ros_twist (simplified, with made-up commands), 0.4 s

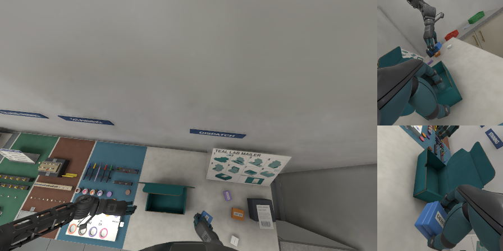R 32 -82 130, 30 -18 -94, 56 83 2, 53, tips 15 10 125, 23 79 125, 6 79 126, -10 43 56. L 93 325 131, -3 -25 -97, 9 96 -26, 34, tips 15 -22 125, 24 -71 125, 6 -71 125, -10 -40 66. Base. Head 0 66. Camera 220 0 966, 41 0 -91, 0 -100 0

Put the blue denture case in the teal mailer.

right_twist: {linear: {x: 0.091, y: 0.210, z: -0.003}, angular: {x: 0.02, y: -0.09, z: 0.39}}
right_gripper: {position: 0.038}
right_thumb: {thumb_x: 0.000, thumb_y: 0.000, thumb_z: 0.000}
right_index: {index_x: 0.000, index_y: 0.000, index_z: 0.000}
right_middle: {middle_x: 0.000, middle_y: 0.000, middle_z: 0.000}
right_ring: {ring_x: 0.000, ring_y: 0.000, ring_z: 0.000}
left_twist: {linear: {x: 0.000, y: 0.000, z: 0.000}, angular: {x: 0.00, y: 0.00, z: 0.00}}
left_gripper: {position: 0.034}
left_thumb: {thumb_x: 0.000, thumb_y: 0.000, thumb_z: 0.000}
left_index: {index_x: 0.000, index_y: 0.000, index_z: 0.000}
left_middle: {middle_x: 0.000, middle_y: 0.000, middle_z: 0.000}
left_ring: {ring_x: 0.000, ring_y: 0.000, ring_z: 0.000}
cmd_vel: {linear: {x: 0.000, y: 0.000}, angular: {z: 0.000}}
head: {pan: 0.00, tilt: 0.00}
